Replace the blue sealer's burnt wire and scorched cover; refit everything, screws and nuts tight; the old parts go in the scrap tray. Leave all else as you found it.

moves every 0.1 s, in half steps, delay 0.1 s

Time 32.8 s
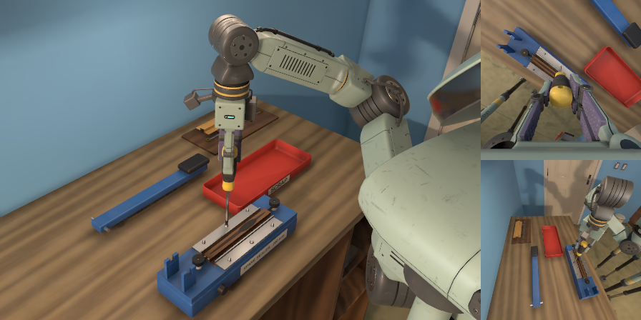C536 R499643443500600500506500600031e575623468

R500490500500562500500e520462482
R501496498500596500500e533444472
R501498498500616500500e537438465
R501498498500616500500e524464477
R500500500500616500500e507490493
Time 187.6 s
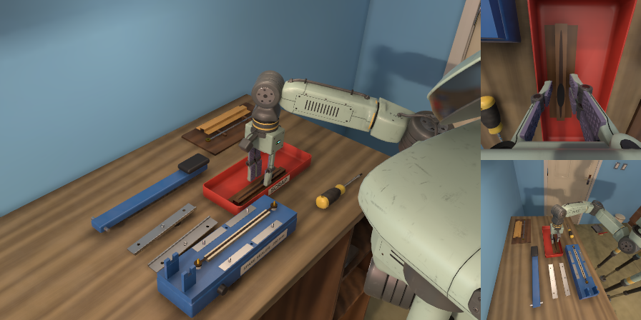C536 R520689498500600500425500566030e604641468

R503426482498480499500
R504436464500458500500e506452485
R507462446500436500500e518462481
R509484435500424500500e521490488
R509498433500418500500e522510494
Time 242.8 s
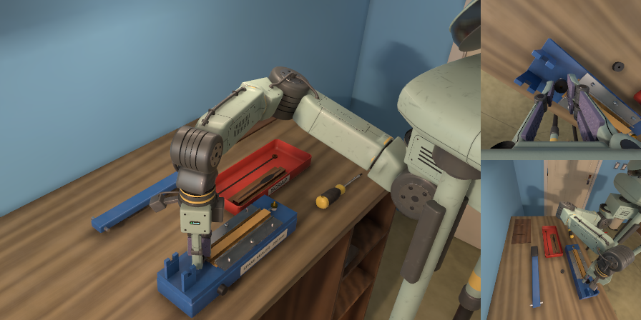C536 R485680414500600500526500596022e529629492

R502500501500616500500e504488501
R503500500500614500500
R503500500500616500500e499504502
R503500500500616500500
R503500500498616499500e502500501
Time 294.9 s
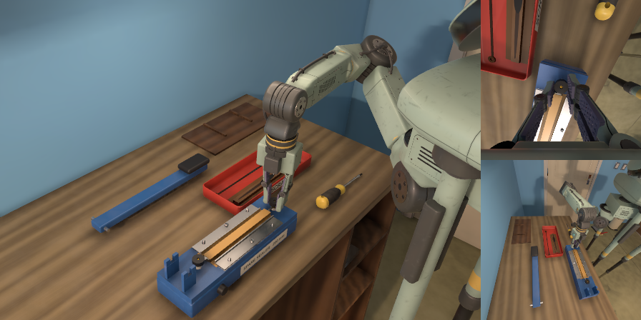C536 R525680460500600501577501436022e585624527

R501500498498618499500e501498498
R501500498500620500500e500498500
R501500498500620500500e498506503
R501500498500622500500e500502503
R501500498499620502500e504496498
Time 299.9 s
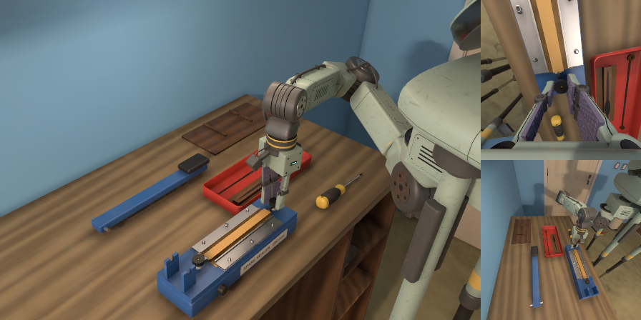C536 R525680460500600500440500580022e578640531

R500500500500592500500
R500500500500612500500e529442491
R500500500500612500500e531436488
R500500500500610500500
R500500500500610500500e512476494
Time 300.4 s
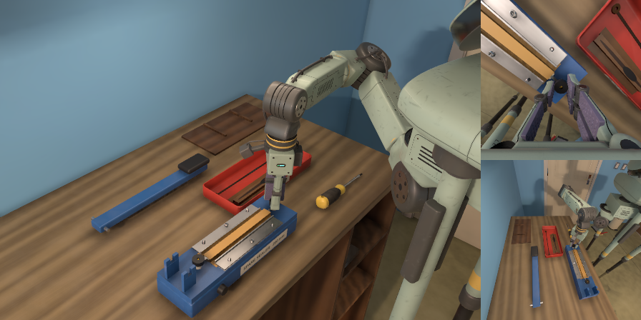C536 R525680460500600500520500598022e585625528

R500500500500612500500e499504502
R500498500500610500500e499502502
R501498498500610500500e503494500
R501498498500610500500e498506503
R501498498500612500500e499502502
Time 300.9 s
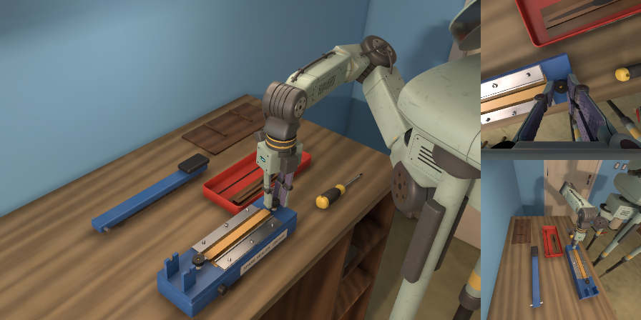C536 R525680460500600500595500532022e584625528

R501498498500612500500e503496500
R501498498500612500500e503496500
R501498498500610500500e500500500
R501498498500612500500e499502502
R501498498500612500500e499502502
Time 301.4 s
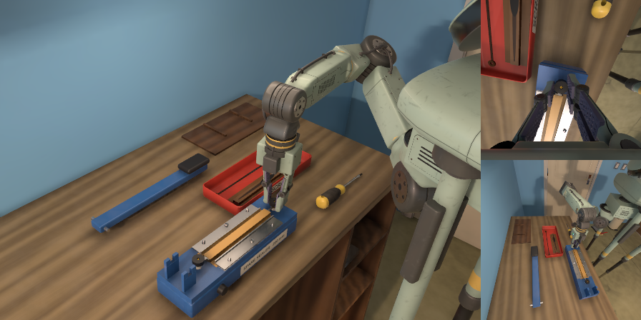C536 R525680460500600500575500434022e585625528

R501498498500612500500e500500500
R501498498500612500500e498502499
R500498497502614501500e497502500
R500498497502610501500e502488497
R500498497500610500500e501494498
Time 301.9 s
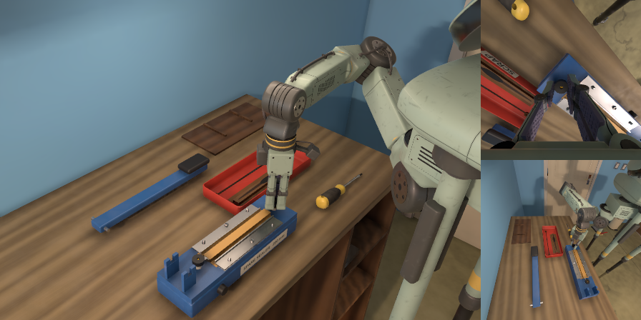C536 R525681460501600500480500402022e585625527

R500498497500608500500e496506502
R500498497500592500500e493510503
R500498497500572500500
R500498497500564500500e501494498
R498498499500564500500e499502502
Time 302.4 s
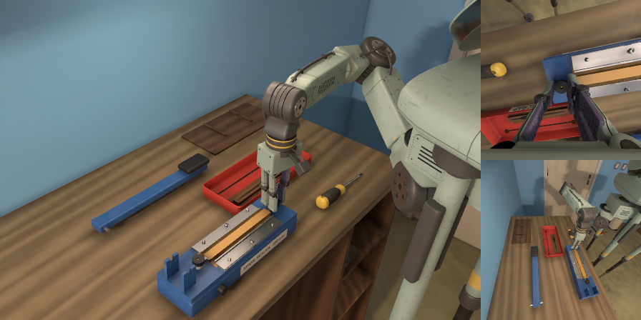C536 R526681460501600500414500450022e585625528

R498498499500564500500e500498500
R500498497500562500500e496508502
R498498499499546502500
R498498499499530502500
R498498499500524500500
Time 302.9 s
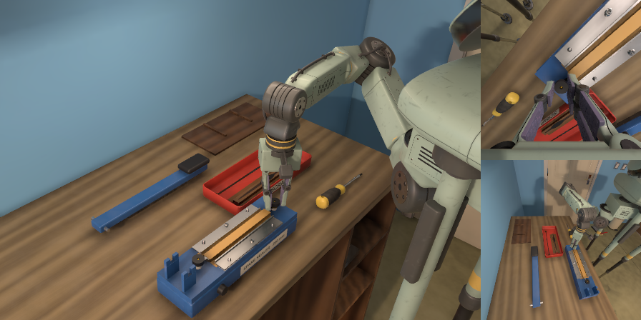C536 R526681460500600500400500496022e585625528

R500498500500522500500
R500498500500522500500
R500498500500526500500
R500498500500540500500
R500498500500552500500
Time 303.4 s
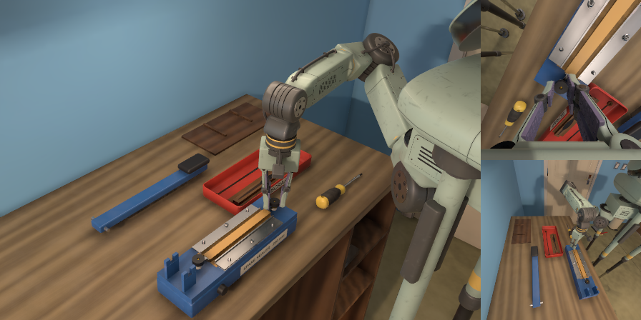C536 R525680460500600499402500518022e587622526

R500498500500538500500
hold
R500500500500496500500
hold
R500500500500498500500
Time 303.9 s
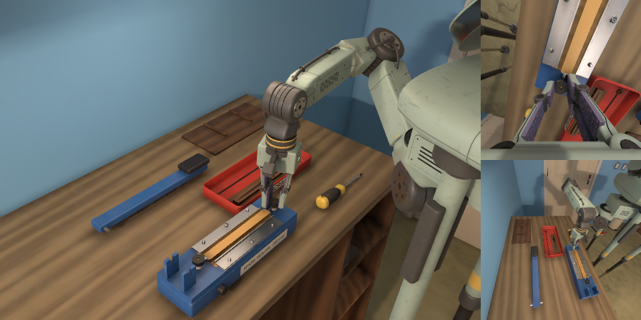C536 R525680460500600499407500536022e587620526

hold
hold
R500500500500506500500
R500500500500514500500
R500500500500520500500
R500500500500520500500
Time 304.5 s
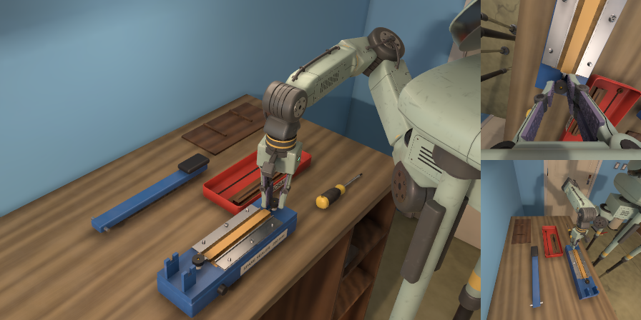C536 R525680460500600499409500542022e588618525

R500500500500514500500
hold
hold
R500500500500504500511
hold
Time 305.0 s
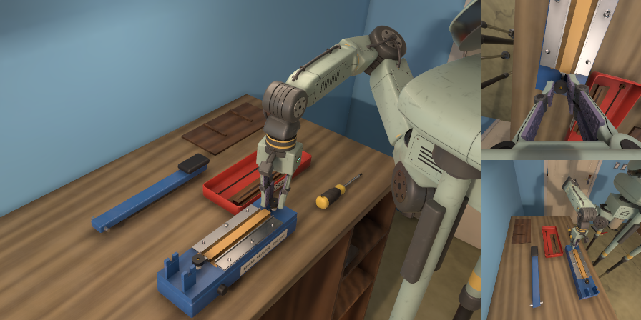C536 R525680460500600500412500547024e588618525

hold
hold
R500496500500500500527
R502476501500494500500
R502458501500486500500
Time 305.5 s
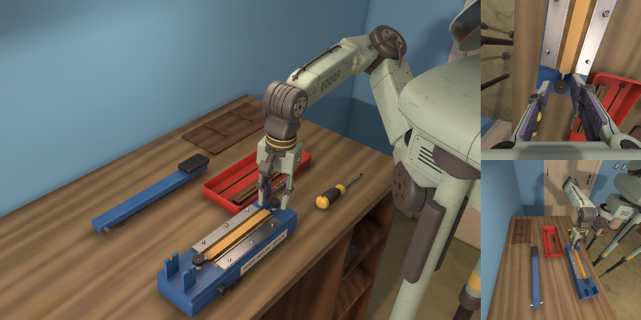C536 R525678460500600500411500546043e589617525

R504466505500460500500
R507484507500432500500
R506496509500418500500
R509500509501414498500
R509500509501412498500
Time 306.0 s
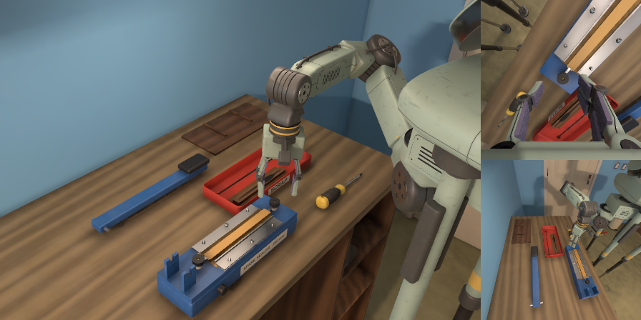C536 R527673462500600499401500489060e586627529

R509500509500412500500e497528508
R507498510500412500500e509508504
R510496510500412500500e517494500
R509498509500414500500e514496500
R509500509502414501500e512500501
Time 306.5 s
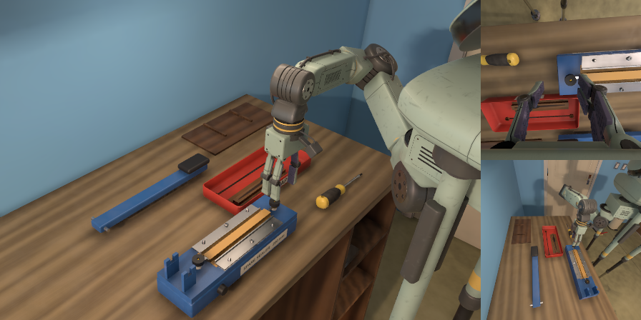C536 R529673464500600499441500419060e588631530

R507498510502414501500e514496500
R507498510500414500500e516500502
R509498509500412500500e514500500
R509498509500414500500e514500500
R507498510500412500500e515504503
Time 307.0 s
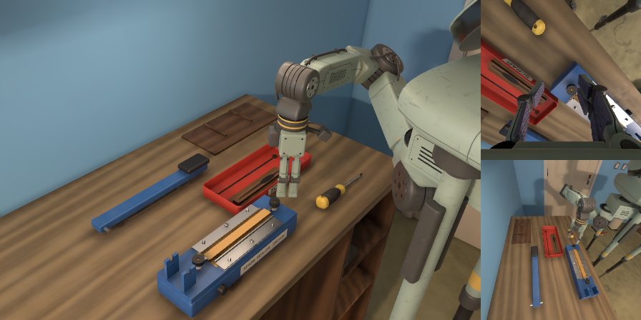C536 R532673467500600500518500402060e592631531

R507498510500414500500e517496500
R509498509500420500500e512502501
R507498507500428500500e513498499
R504500505500454500500e511494498
hold
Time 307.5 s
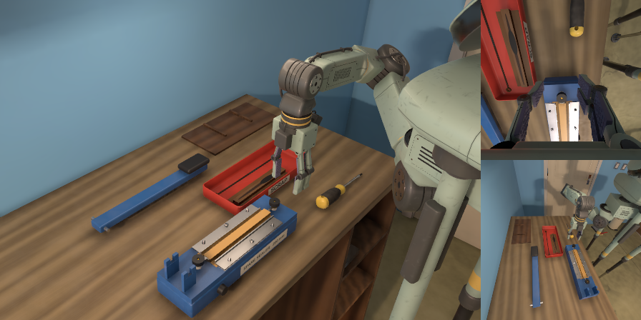C536 R533672469500600500575500434060e596631531

hold
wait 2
R502500501 B500501500
R502500504 B499502500
R503500507 B498502500
R504500508 B497503500
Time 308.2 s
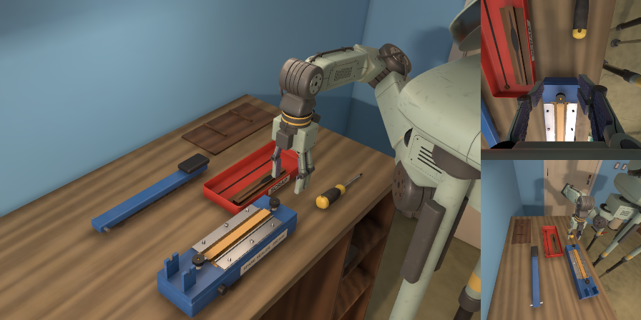C536 R533672469500600500575500434060e597631530

R506498509 B497504500
R505500511 B497505500
R505500513 B497506500
R507500515 B496507500
R507500515 B495507500
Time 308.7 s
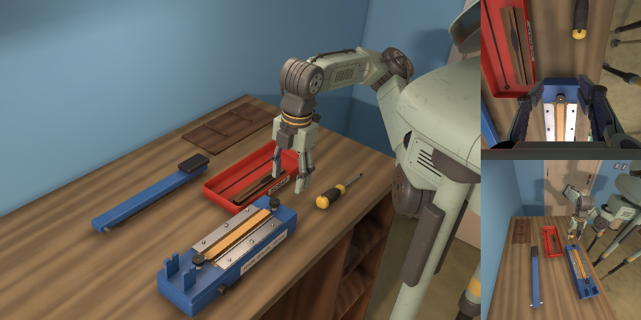C536 R534672469500600499575500434060e599633528

R507500517 B494508500
R509500521 B494508500
R509500521 B494509500
R511500523 B494510500
R511500523 B493511500
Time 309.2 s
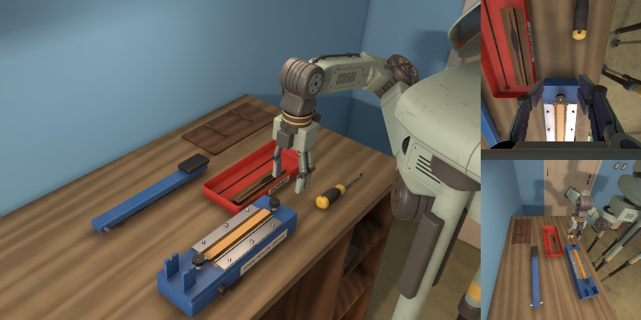C536 R534672469500600499575500434060e602636524

R510500524 B492511500
R513500527e528506498 B492512500
R513500527 B492512500
R512500528 B492512500
R512500528 B492513500
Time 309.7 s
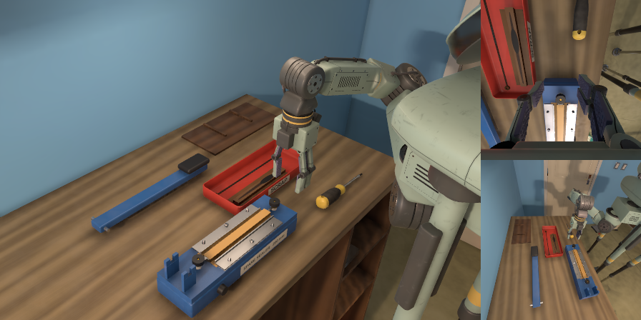C536 R534672469500600499575500434060e606640516

R515500530 B491513500
R513500529 B491513500
R515500530 B491514500
R516500533 B491515500
R514500532 B490514500
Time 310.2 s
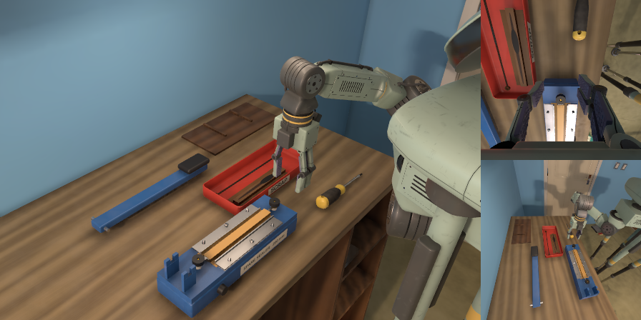C536 R534672470500600499575500434060e609644508

R514500532 B490514500
R515500530 B490514500
R514500532 B491514500
R516500533 B490515500
R515500530e525506493 B490515500
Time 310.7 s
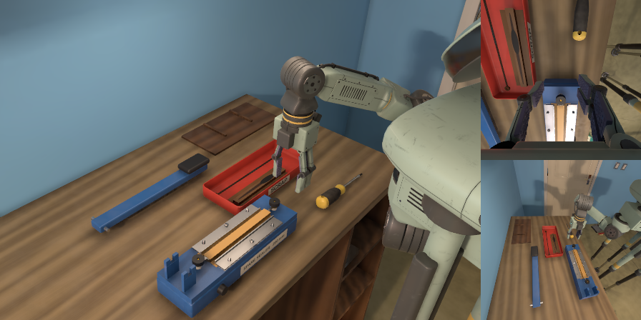C536 R534672470500600499575500434060e611649498

R515500530 B491514500
R514500532 B491513500
R514500532 B491514500
R515500530 B491514500
R513498529 B491514500
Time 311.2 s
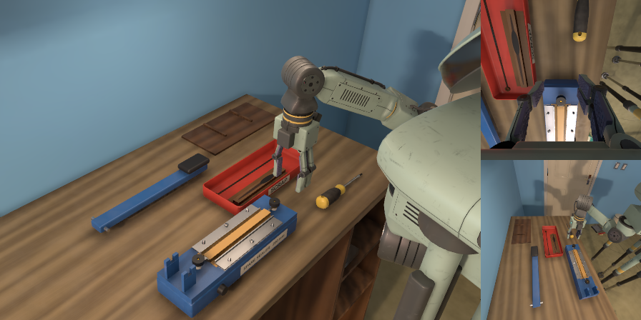C536 R534672470500600499575500434060e613651488

R513500529 B491513500
R513500529e517500493 B492512500
R511500525e519492491 B492511500
R511500525e517496493 B492511500
R513500524e515498493 B493511500
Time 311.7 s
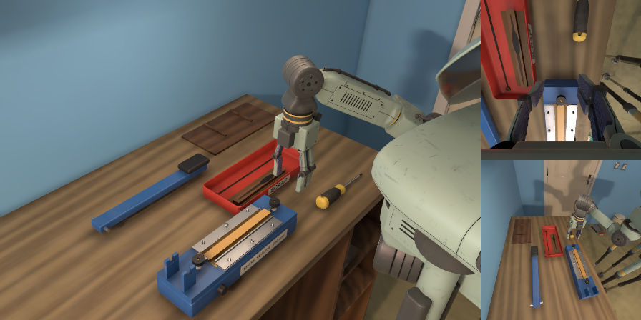C536 R535672470500600499575500434060e615652479

R511500523e515498493 B493511500
R511502523e512498494 B494510500
R510500520e509496494 B494509500
R509500519 B494508500
R507500517 B495508500
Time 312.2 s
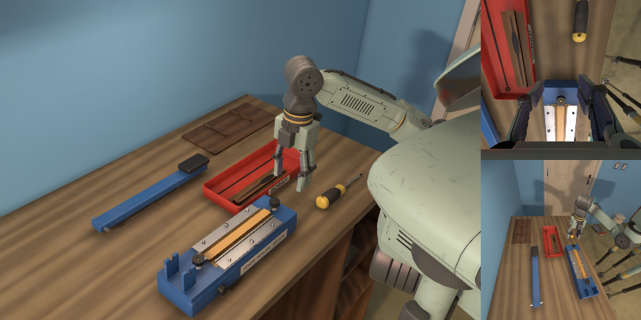C536 R535672470500600499575500434060e615652472

R507498515 B496507500
R505500513 B496506500
R505500513e508494496 B496506500
R505500511 B497505500
R504500508 B497504500
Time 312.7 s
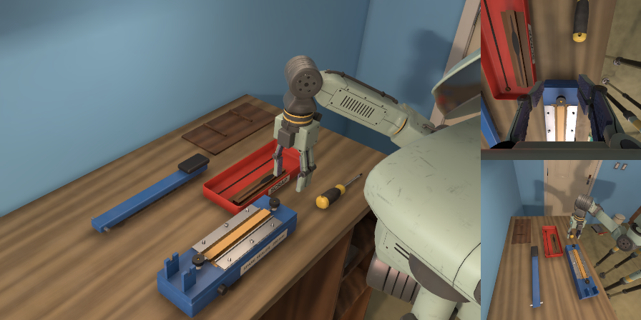C536 R534672471500600499575500434060e615651468

R504502508 B498503500
hold
R500500503 B499501500
hold
hold
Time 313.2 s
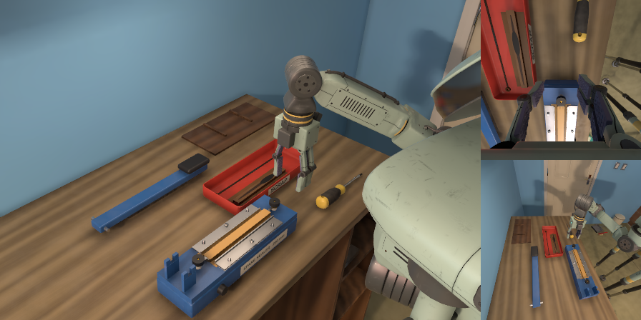C536 R535672471500600499575500434060e615652466

hold
hold
R537502514514500488500e532450476
R577504530530502475500e568396443
R607504540540502465500e578366415
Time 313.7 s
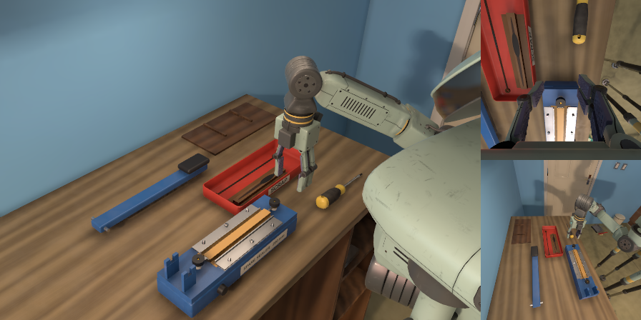C536 R540673473506600507575500434060e622641461

R613512542542502461500e564378411
R578530529530500472500e538438444
R535544513514500488500e516492482
R508532506
R502510501
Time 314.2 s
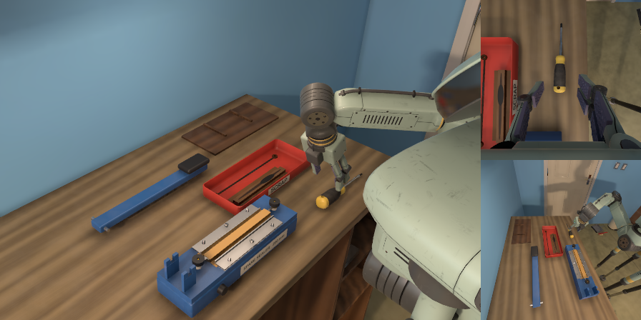C536 R559680480528591531574500433060e631627449

hold
hold
R508528513500502500488
R517556524
R515562523500502500500
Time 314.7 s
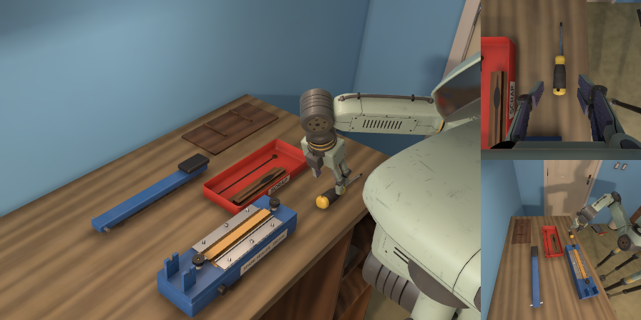C536 R561684482529591531574500432058e633630449

R510550514500502500500
R504544505
R502540501e502514504
R500524500
hold
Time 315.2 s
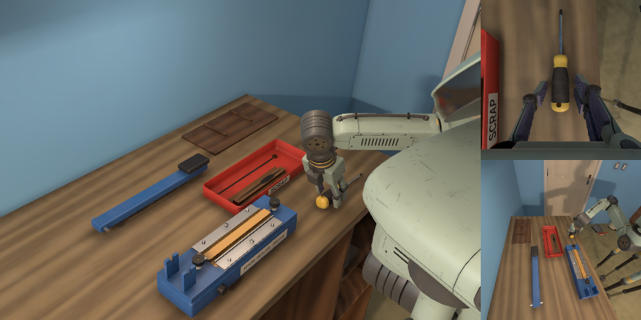C536 R562697485529591530573500431048e633635450

hold
R500498500500500500480
hold
R500500500
hold
